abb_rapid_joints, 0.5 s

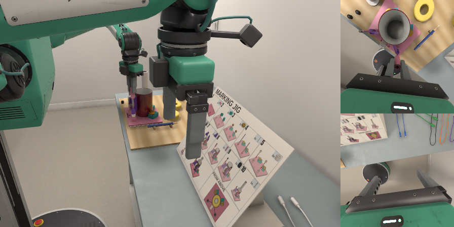R joints 11 112 2 105 115 -97 14, 425 -549 384, 0 0 -100, 0 -100 0, 110. L joints 106 46 -108 128 94 -79 109, 443 170 181, 0 0 -100, 49 -87 0, 17. Torso joints 651. Base. Camera 313 -871 579, 26 86 -44, 96 -27 2
T_ROB_R: MoveAbsJ [10.8,112.1,1.7,104.6,114.6,-96.6,14.2], vmax, fine, tool0;
T_ROB_R: g_MoveTo 110.0;
T_ROB_L: MoveAbsJ [105.5,45.8,-107.7,127.5,94.4,-78.5,109.3], vmax, fine, tool0;
T_ROB_L: g_MoveTo 17.0;
Set_torso [650.9];
Set_base [0.0,0.0,0.0];

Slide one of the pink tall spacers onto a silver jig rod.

T_ROB_R: MoveAbsJ [10.9,112.1,1.7,104.5,114.6,-96.6,14.2], vmax, fine, tool0;
T_ROB_L: MoveAbsJ [101.1,44.8,-111.5,127.0,87.6,-74.5,110.7], vmax, fine, tool0;
T_ROB_L: g_MoveTo 9.7;
Set_base [0.0,0.1,0.0];
